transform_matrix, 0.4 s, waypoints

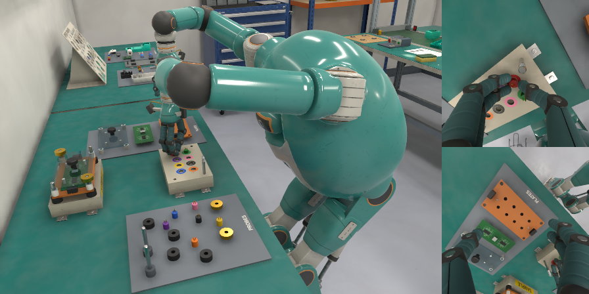R 389 -292 940, 0 0 -100, -71 71 0, 110, tips 0 -64 146, 12 63 147, -12 63 147. L 423 -60 853, 4 5 -100, -64 -77 -7, 10, tips 0 13 145, 12 -15 147, -12 -14 146. Base. Camera 520 891 1347, -21 -86 -46, -96 26 -5
right matrix: -0.706 -0.708 -0.001 0.389 -0.708 0.706 -0.003 -0.292 0.003 -0.001 -1.000 0.940; gripper: 0.110; thumb: 0.000 -0.064 0.146; index: 0.012 0.063 0.147; middle: -0.012 0.063 0.147
left matrix: 0.769 -0.637 0.044 0.423 -0.639 -0.768 0.049 -0.060 0.002 -0.066 -0.998 0.853; gripper: 0.010; thumb: 0.000 0.013 0.145; index: 0.012 -0.015 0.147; middle: -0.012 -0.014 0.146
base: 0.000 0.000 0.000

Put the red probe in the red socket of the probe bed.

left matrix: 0.769 -0.637 0.044 0.423 -0.639 -0.768 0.049 -0.047 0.003 -0.066 -0.998 0.874; gripper: 0.014; thumb: 0.000 0.016 0.145; middle: -0.012 -0.015 0.147
